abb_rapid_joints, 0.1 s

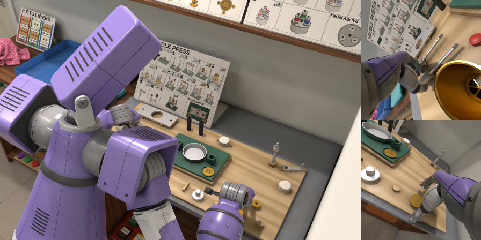R joints -10 37 25 130 40 -68 8, 336 -358 52, -1 0 -100, 100 0 -1, 95, tips 15 -8 124, 24 101 126, 6 102 125, -10 40 66. L joints 41 32 -42 116 -4 -95 34, 465 206 45, 0 42 -91, -100 0 0, 33, tips 15 -22 124, 24 -71 125, 6 -70 125, -10 -41 66. Torso joints 471. Base. Camera -414 -585 1100, 65 39 -65, 52 -85 1
T_ROB_R: MoveAbsJ [-10.0,36.6,24.7,129.7,39.6,-67.7,7.7], vmax, fine, tool0;
T_ROB_R: g_MoveTo 94.6;
T_ROB_R: Set_thumb [15.2,-8.1,124.3];
T_ROB_R: Set_index [23.7,101.2,125.8];
T_ROB_R: Set_middle [6.0,101.8,125.4];
T_ROB_R: Set_ring [-10.0,40.4,66.0];
T_ROB_L: MoveAbsJ [41.2,32.3,-41.6,115.9,-3.9,-94.8,33.6], vmax, fine, tool0;
T_ROB_L: g_MoveTo 33.4;
T_ROB_L: Set_thumb [15.3,-22.1,124.2];
T_ROB_L: Set_index [23.6,-70.7,125.4];
T_ROB_L: Set_middle [5.8,-70.2,125.4];
T_ROB_L: Set_ring [-9.7,-40.6,66.4];
Set_torso [471.3];
Set_base [0.0,0.0,0.0];

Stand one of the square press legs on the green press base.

T_ROB_R: g_MoveTo 94.4;
T_ROB_R: Set_thumb [15.3,-7.9,124.3];
T_ROB_R: Set_index [23.7,102.4,125.7];
T_ROB_R: Set_middle [5.9,102.0,125.4];
T_ROB_R: Set_ring [-9.9,40.4,66.1];
T_ROB_L: MoveAbsJ [40.6,32.3,-41.9,114.9,-4.5,-93.4,34.1], vmax, fine, tool0;
T_ROB_L: g_MoveTo 26.3;
T_ROB_L: Set_thumb [15.3,-25.6,124.2];
T_ROB_L: Set_index [23.6,-65.8,125.4];
T_ROB_L: Set_middle [5.8,-65.3,125.4];
